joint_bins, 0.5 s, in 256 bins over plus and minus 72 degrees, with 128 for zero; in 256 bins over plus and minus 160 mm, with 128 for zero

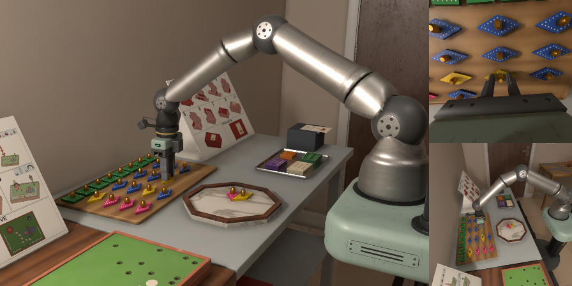R joints 15 58 19 74 -21 51 3, 676 -43 27, 0 0 -100, 10 -100 0, 26. Torso joints 509. Camera -93 1085 526, 46 -84 -28, -88 -48 1

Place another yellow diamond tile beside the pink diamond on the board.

128 128 128 128 128 128 128 0 128
